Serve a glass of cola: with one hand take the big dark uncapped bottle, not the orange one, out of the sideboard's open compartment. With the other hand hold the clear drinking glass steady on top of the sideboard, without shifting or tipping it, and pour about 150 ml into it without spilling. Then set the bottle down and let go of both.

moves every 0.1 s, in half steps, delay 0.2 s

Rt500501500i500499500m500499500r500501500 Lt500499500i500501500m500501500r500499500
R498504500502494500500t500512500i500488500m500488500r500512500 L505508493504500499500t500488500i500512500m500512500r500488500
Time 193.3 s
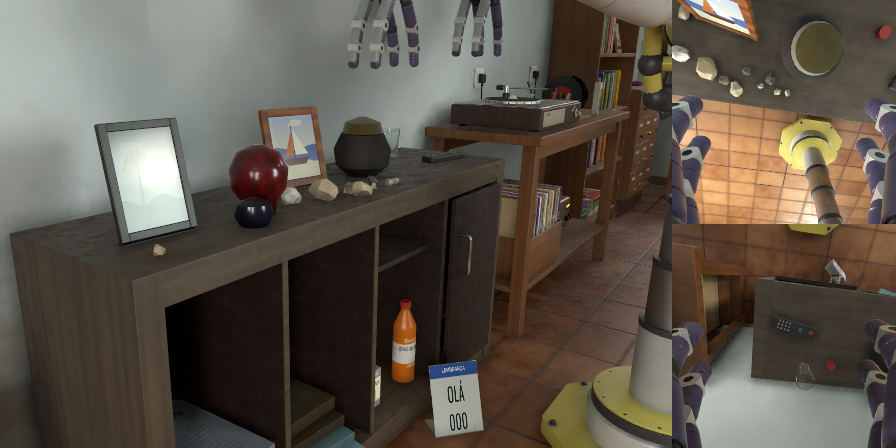C516 R610498739500600500451500413201t529383735i529616735m471616735r471384735e709432800 L532504649500600500549500587202t529617735i529383735m471383735r471617735e555437535

R494508499506484501500 L511522484509500498500
R488516498512470502500t500510499i500490499m500490499r500510499 L519542467517500497500t500490500i500511500m500511500r500489500
R482522499520458504500t500506499i500490499m500490499r500510499 L529562453525500497500t500494500i500511500m500511500r500489500
R480528498524450503500t500505500i500489500m500489500r500511500e475496483 L536576442534498494500t500495500i500511500m500511500r500489500e513560348
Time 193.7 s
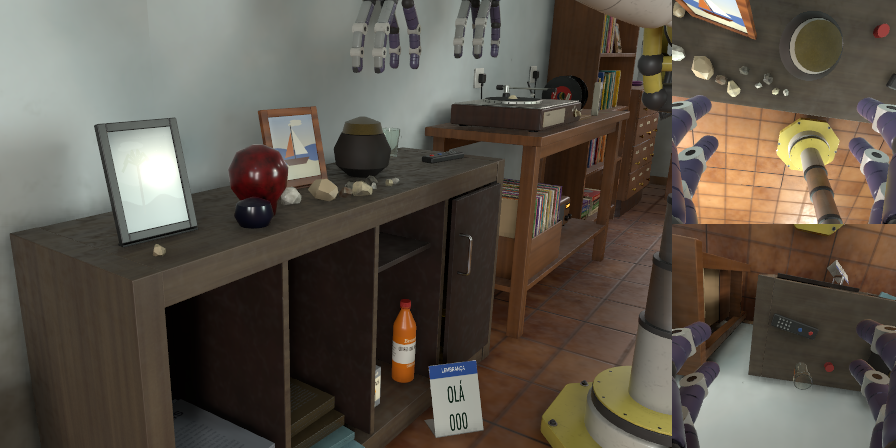C516 R609499739499600502458502409184t529395735i529605735m471605735r471395735e708433799 L533507647501600504549497587184t529605735i529395735m471395735r471605735e555439531

R478526498526448503500t500506500i500488500m500488500r500512500e475492481 L541582437536498493500t500494500i500511500m500511500r500489500e525566336
R480528500528446503500t500508500i500488500m500488500r500512500e477492483 L543584435538500493500t500493500i500511500m500511500r500489500e538580336
R477528502528448501500t500508500i500488500m500488500r500512500e477496483 L545586437538500493500t500492500i500511500m500511500r500489500e547590342
R478530500528450501500t500508500i500488500m500488500r500512500e479496484 L542586439536500493500t500492500i500511500m500511500r500489500e558586348
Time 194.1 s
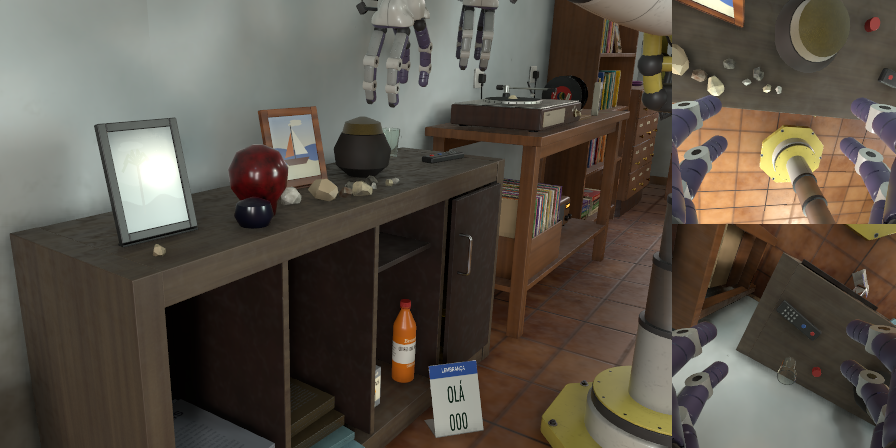C516 R604504740494598517493517402161t529403734i529591735m471591735r471409735e703433797 L541523636502597525548477585163t529597735i529409735m471409735r471591735e557450504

R478528500531450500500t500508500i500495500m500495500r500505500 L542588439536500495500t500491500i500504500m500504500r500496500e573562355
R477530502533446500500t500509500i500495500m500495500r500505500 L545594437537500497500t500491500i500504500m500504500r500496500e589548356
R478530500535446499500t500510500 L547598438539500497500t500491500i500504500m500504500r500496500e598560362
R477534502535446499500t500499500i500497500m500497500r500503500 L544604439539500499500t500502500i500502500m500502500r500497500e602578373
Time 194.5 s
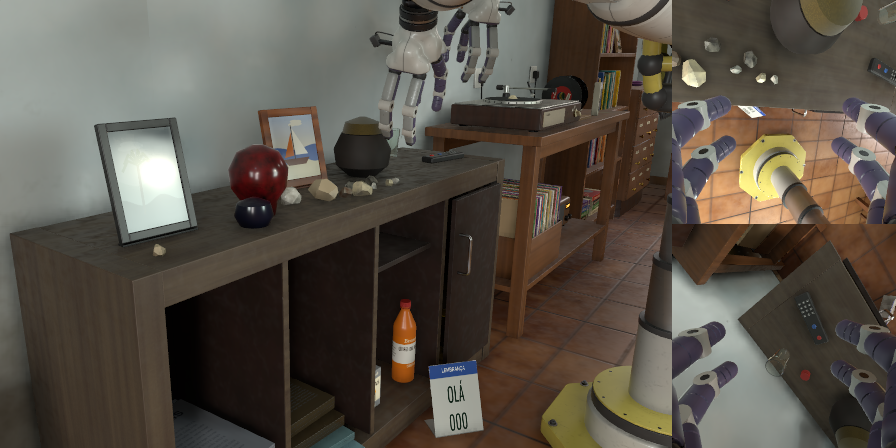C516 R598511741483592535534539414137t529416734i529579734m471579734r471421734e698432793 L550543624504586550548454575139t529584735i529420735m471420735r471581735e571467466

R473534501537444499500t500502500i500491500m500491500r500509500 L542610443538500503500t500499500i500508500m500508500r500491500e603574387
R475534501537444497500t500504500i500499500m500499500r500501500 L541616445537500509500t500496500i500501500m500501500r500499500
R477534504539444497500t500507500i500495500m500495500r500505500 L537620454536498515500t500498500r500500499
R477534504539446497500t500503500i500504500m500504500r500496500 L530620463533498519500t500496500r500503500
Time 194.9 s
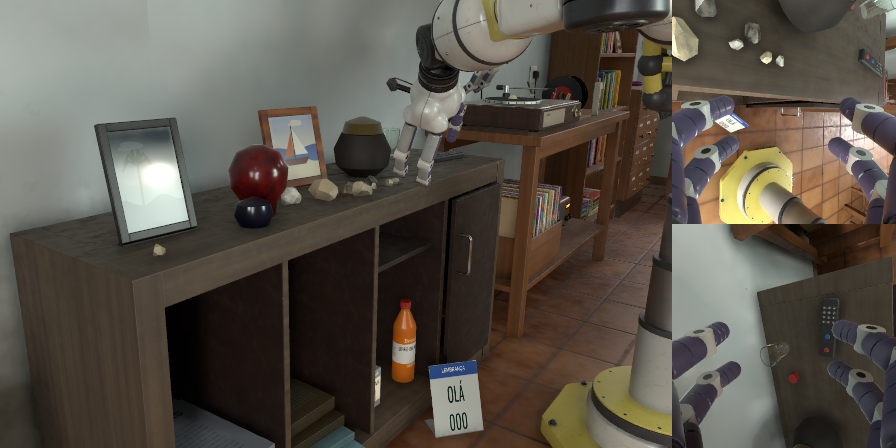C516 R593518743469582548565556448125t529421734i529572734m471572734r471428734e695432791 L559564614503571571550438560129t529580735i529426735m471426735r471574735e591481444

R481530502535454499500 L524606472525498519500
R484522501527466499500 L514584480517496519500
R485518501523472498500e497492495 L511570488511496516500
R487520502521472496500 L510570490509496516500
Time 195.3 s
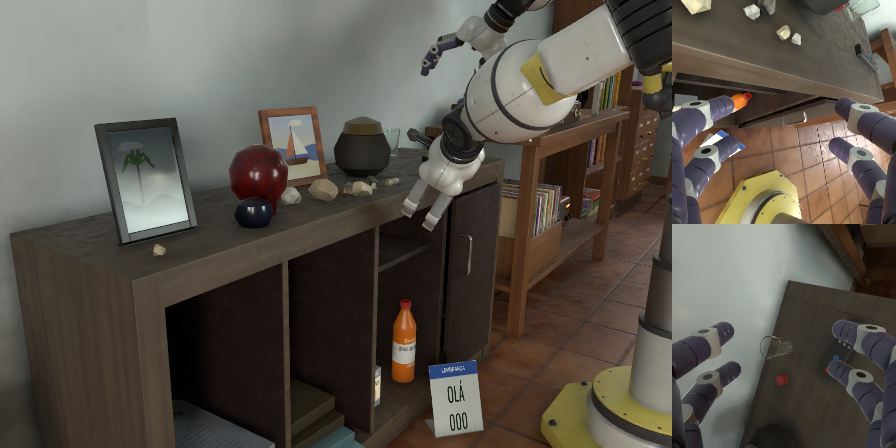C516 R588523743455571554577562484125t529424734i529575734m471575734r471425734e693432790 L562583609495557582557434549128t529577735i529424735m471424735r471577735e599487437

R487522504525468497500 L505580493508494522500e472514521
R485526503529464497500 L503594493507492528500e459522533
R481528502533460496500 L499604494506488532500
R479532502538458495500 L502616498503484535500
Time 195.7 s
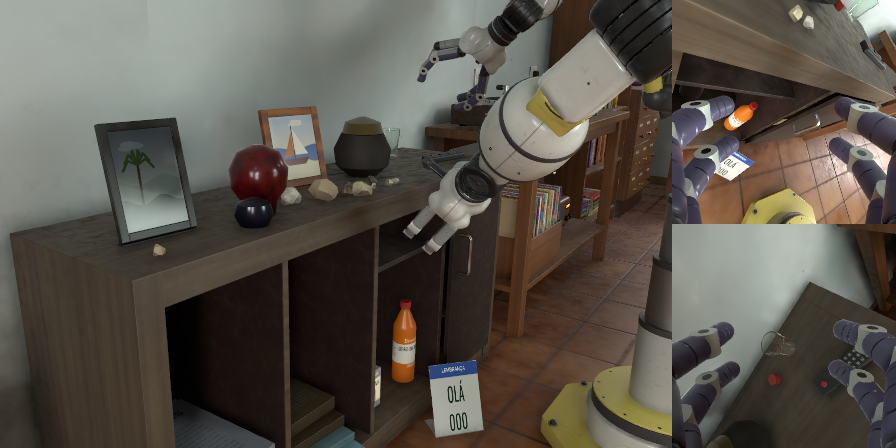C516 R584527744444562555579560512126t529424734i529576734m471576734r471424734e692431789 L564597609485548586565439545127t529577735i529424735m471424735r471577735e596490439

R479530504542456496500 L503620505499480538500
R481534504542456496500 L500620510492476539500e418592608
R481532504542456496500 L499616516488474540500e426610620
R481530504540460495500e503524515 L496610520487472538500e444622624
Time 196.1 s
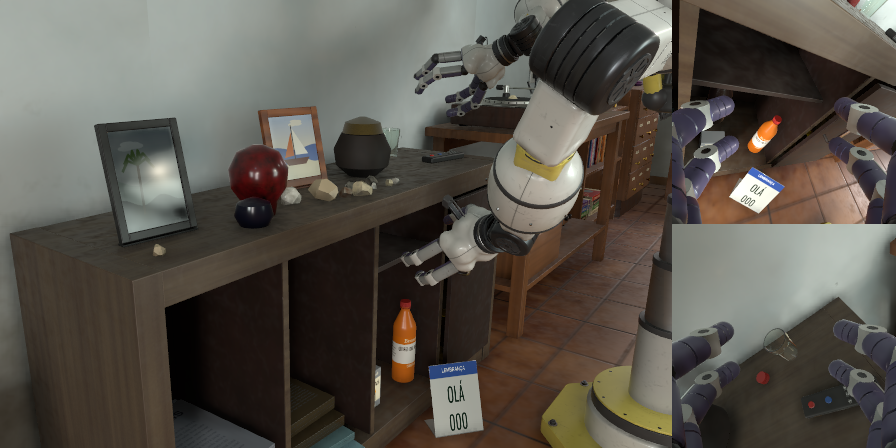C516 R579532744430550552572547551126t529424734i529576734m471576734r471424734e691431787 L563620609465539585574455551127t529576735i529424735m471423735r471577735e583500453

R483530505542462494500e511558537 L494610523483472535500e466636626
R482528507542464496500e519576550 L491602527483470535500e482636623
R482528507541464498500e522568545 L491594527482470531500e501634620
R485524505535470499500e517540528 L494580523485472526500e518618595
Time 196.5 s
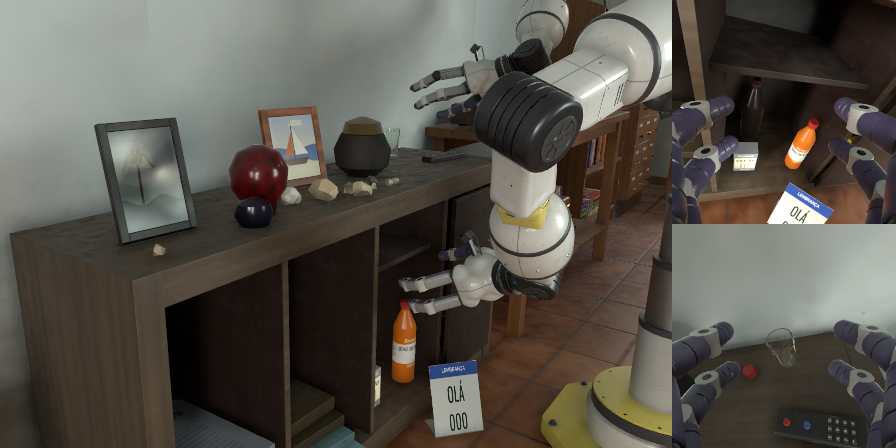C516 R575538745419539544555523581126t529424734i529576734m471576734r471424734e691435790 L561642613441532574573480566127t529576735i529423735m471423735r471577735e572525477

R489520504527478499500 L495560517486478520500e532596557
R493510503514486501500 L496534509490484510500e530562524
L499516504
hold
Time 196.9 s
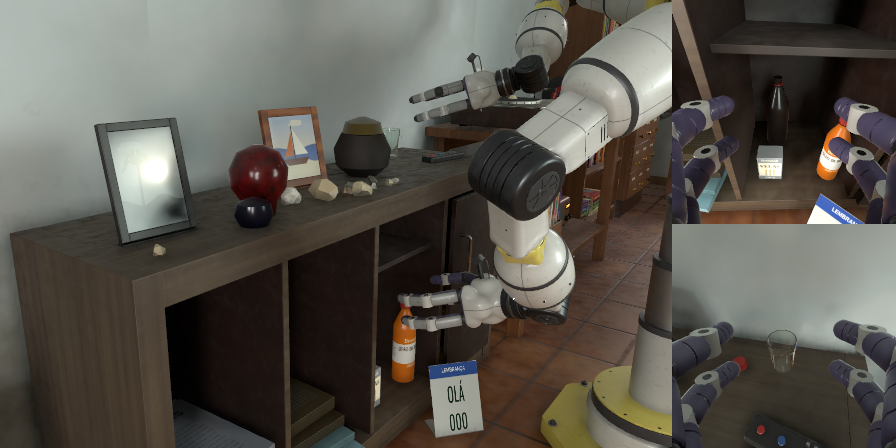C516 R571542745412531535537500593126t529424734i529576734m471576734r471424734e693444795 L558656617424525560562499578127t529576735i529423735m471423735r471577735e577551497

hold
L502500498500500500500
hold
hold
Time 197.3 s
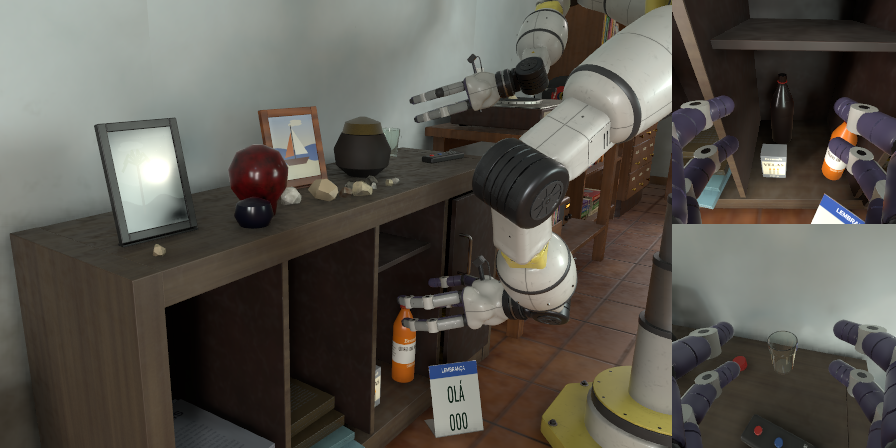C516 R571542745411531535536500593126t529424734i529576734m471576734r471424734e694444796 L558657617424526559561500579127t529576735i529423735m471423735r471577735e577552497

R500504500 L500506502e513510484
R500518500e500520502 L500518502e537536456
R500536500e501542504 L500536498e554562439
R500550500e499558506 L501550496e561576438
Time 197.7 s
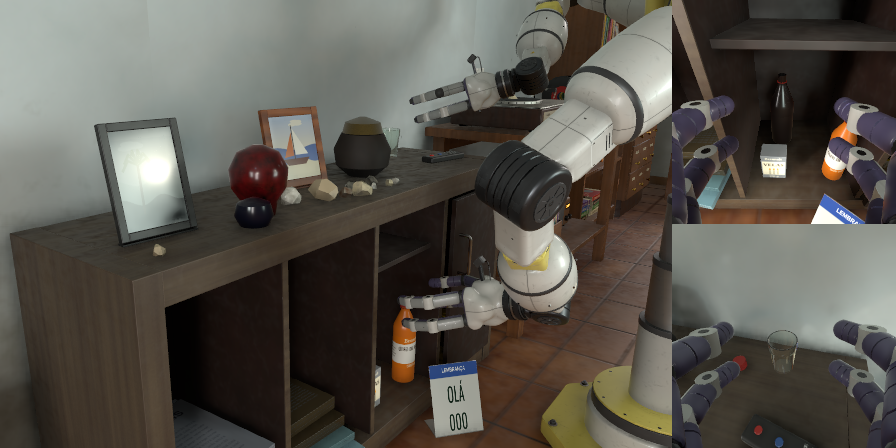C516 R571543745411531535537501593126t529424734i529576734m471576734r471424734e694444796 L558658617424526559561500579127t529576735i529423735m471423735r471577735e578553496

R500556500e497564506 L500556498e564580445
R500550500e499560506 L501550496e556572454
R500546500e501556506 L501544496e551566457
R500536500e505550507 L500534500e551560459
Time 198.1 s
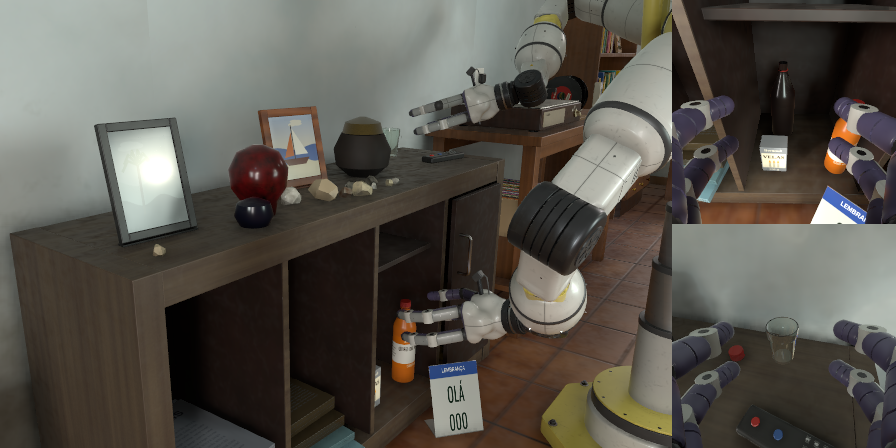C516 R571553745411531535537501593126t529424734i529576734m471576734r471424734e694454797 L558668617423526558561500580127t529576735i529423735m471423735r471577735e590568485

R500524500e507540507 L498524500e551554457
Re507522505 L498508498e541532467
Le522510482
hold
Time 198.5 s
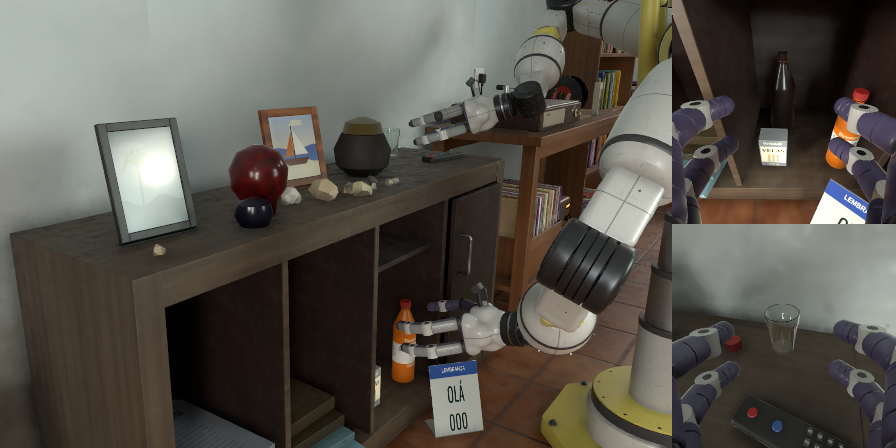C516 R571560745411531535536500593126t529424734i529576734m471576734r471424734e695465798 L558675617423526559561500579127t529576735i529423735m471423735r471577735e600581477

hold
hold
R487508504 L489508512500500498500
R472514509 L477516526498498498500
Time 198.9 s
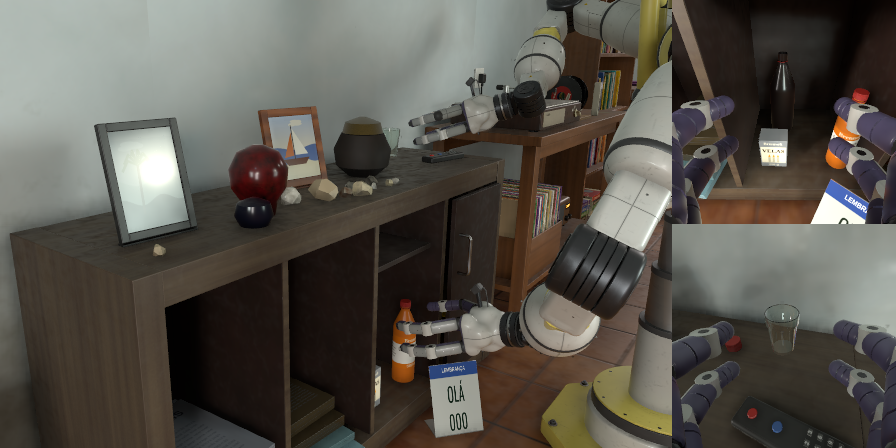C516 R571560745411531535537501593126t529424734i529576734m471576734r471424734e695465798 L558674617424526559561500579127t529576735i529423735m471423735r471577735e603582474

R461520513502500498500 L457524545497494495500
R463518511 L445530555495492493500
R466518510 L435534565496492491500
R472518509 L433538564494492491500
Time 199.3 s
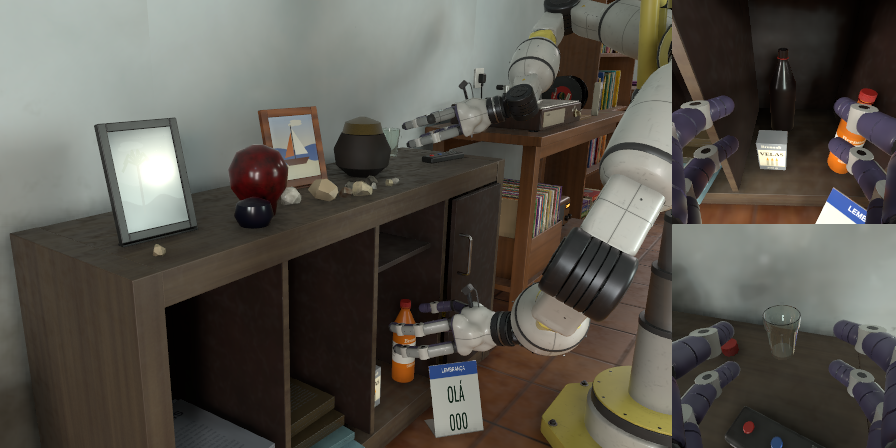C516 R566562747412531535537499593126t529424734i529576734m471576734r471424734e693467797 L552678623423527557559500581127t529576735i529423735m471423735r471577735e602585479

R483510505 L429538564494492491500
L427540561494492489500
L424542559494492489500
L424542557492490488500
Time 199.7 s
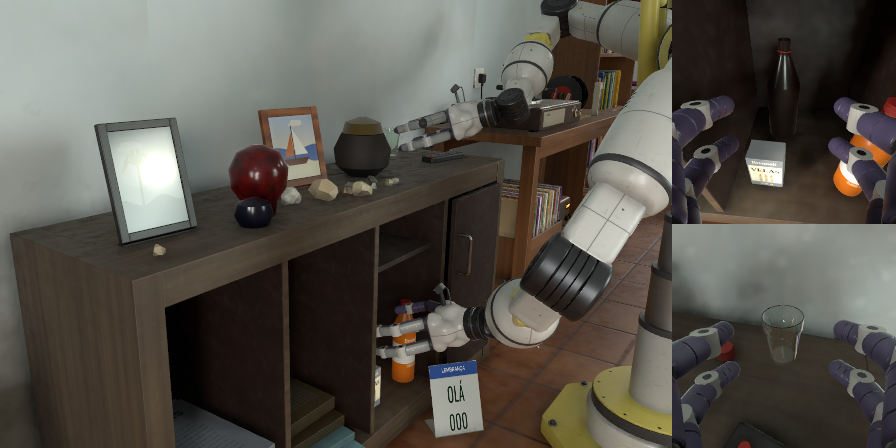C516 R560565749412531535537499593126t529424734i529576734m471576734r471424734e690469796 L538687637421533552554500584127t529576735i529423735m471423735r471577735e600592494

L422544554492490488500e474510585
L425546553494492489500
L429546550494492489500
L442544548494492489500
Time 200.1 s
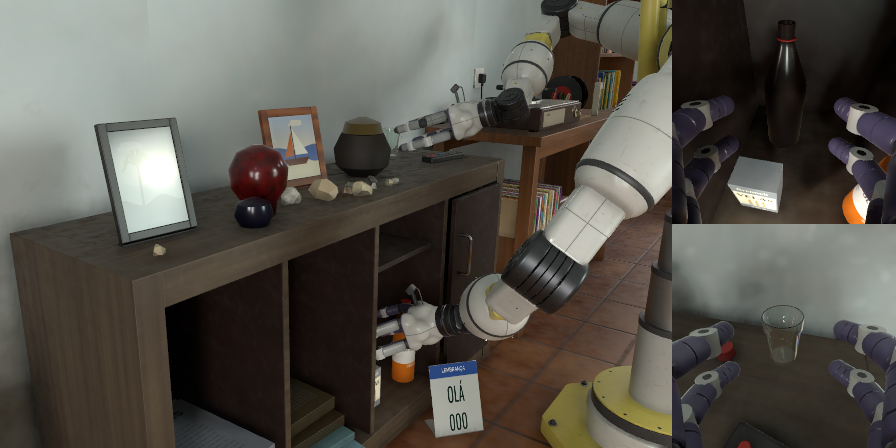C516 R561565749412531535537499593126t529424734i529576734m471576734r471424734e690469796 L522696649420539545549500587127t529576735i529423735m471423735r471577735e597596511

L458532539496494491500
L471522525495496493500
L488512512
L497504504
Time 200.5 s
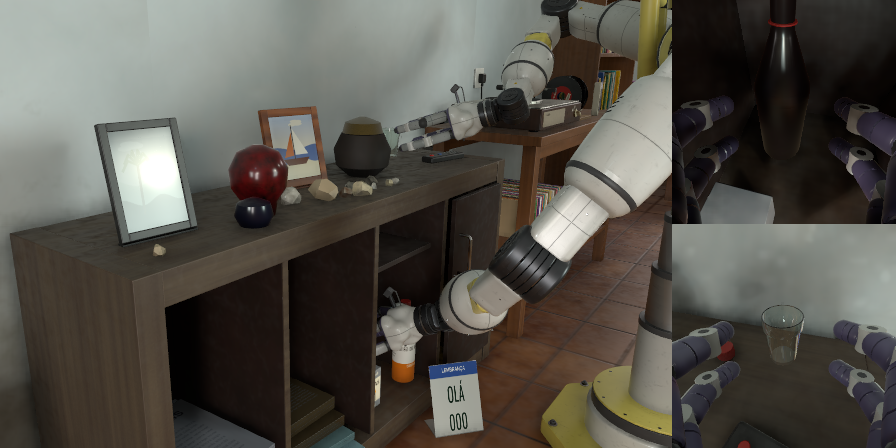C516 R561565749412531535537499593126t529424734i529576734m471576734r471424734e690469796 L511704658420543540545500589127t529576735i529423735m471423735r471577735e595599528

hold
hold
R489506504t500507500i500494500m500494500r500506500 L485508505t500495500i500505500m500505500r500494500
R478510508t500502500i500497500m500497500r500503500 L471518511t500488500i500511500m500511500r500488500
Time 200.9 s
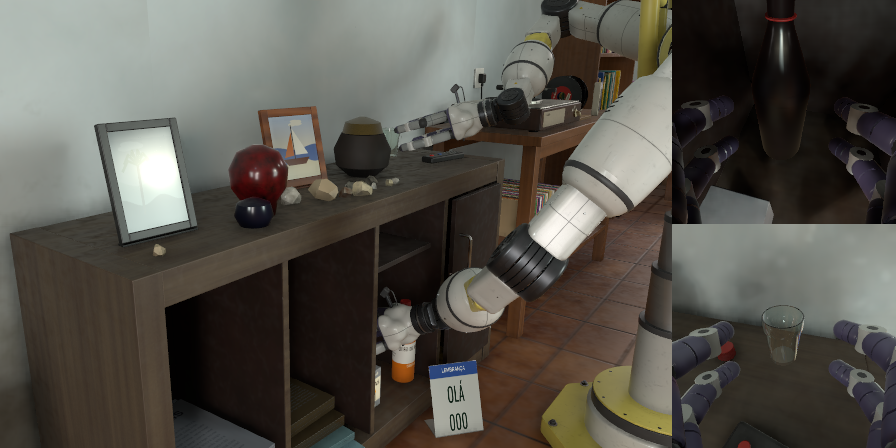C516 R561565749412531535537499593126t529424734i529576734m471576734r471424734e690469796 L510705659420545540544500590127t529576735i529423735m471423735r471577735e595599531

R469516512t500506500i500492500m500492500r500508500 L460526517i500511500m500511500
R468516510t500505500i500495500m500495500r500505500 L458528518t500498500i500504500m500504500r500496500
R467516512i500495500m500495500r500505500 L452530519t500498500i500503500m500503500r500497500
R468518510t500500501i500499500m500499500r500501500 L454532518t500496499i500506499m500506499r500494499
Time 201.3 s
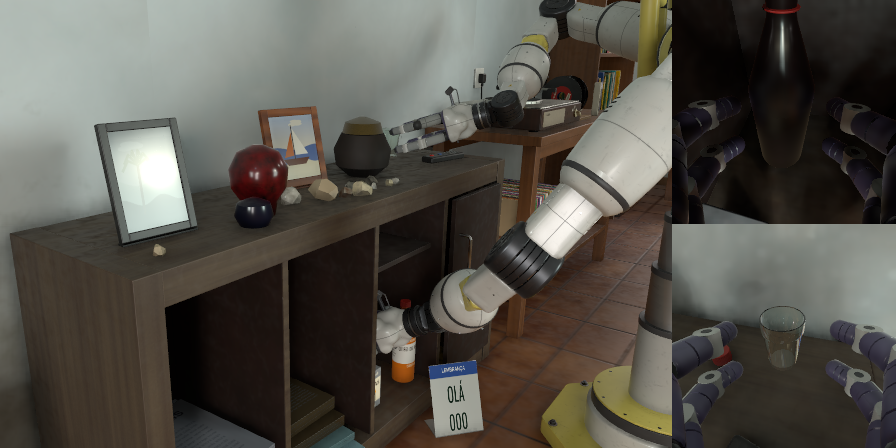C516 R555568751412531535537499593112t529431734i529569734m471569734r471431734e688471795 L503710662420545540544500590107t529566735i529434735m471434735r471566735e595599539

R471514511t500504500i500492500m500492500r500508500 L460526515t500498500i500502500m500502500r500498500
R478510508t500503500i500497500m500497500r500503500 L471518513
R487506504t500505500i500494500m500494500r500506500 L484510507t500501500
Rt500501500i500502500m500502500r500498500
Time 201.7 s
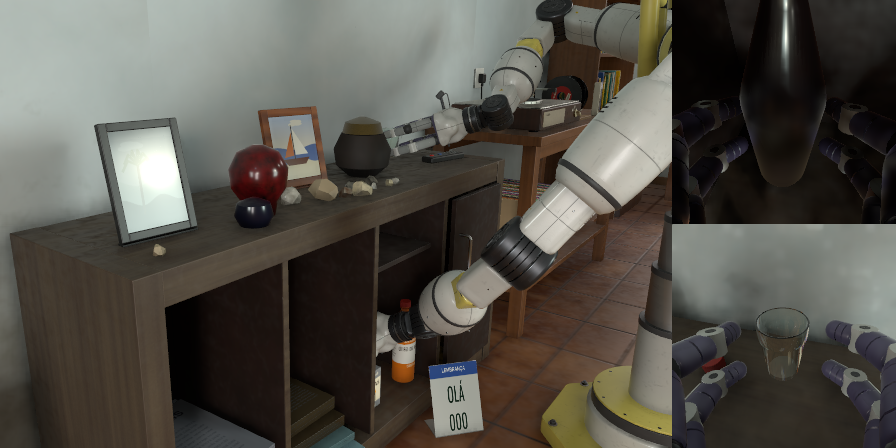C516 R549571753412531535537499593104t529434735i529564734m471564734r471436734e686473794 L495715665420545540545500589102t529564735i529437735m471437735r471563734e596600548

R500500500t500499500i500502500m500502500r500498500
hold
Lt500495500i500505500m500505500r500495500
hold
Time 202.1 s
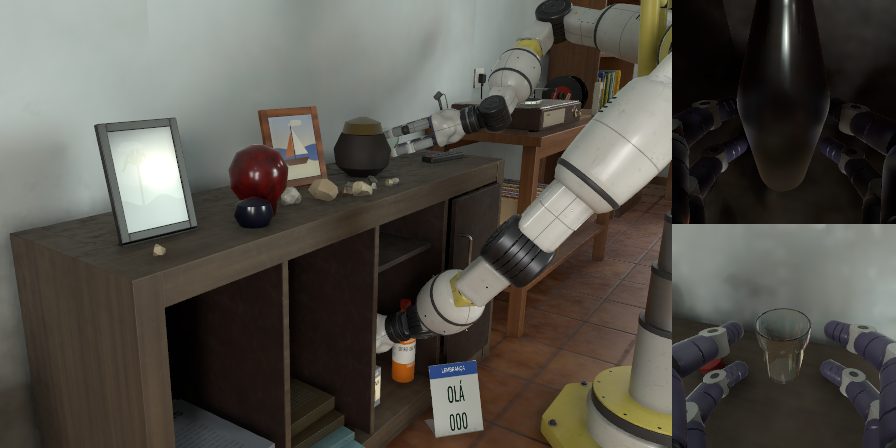C516 R548571754412531535537499593103t529435735i529564734m471564734r471436734e685474794 L494716666420545540544500590103t529564735i529436735m471436735r471564735e596600551

Lt500495500i500505500m500505500r500495500
Lt500495500i500505500m500505500r500495500
Lt500495500i500505500m500505500r500495500
Lt500495500i500505500m500505500r500495500
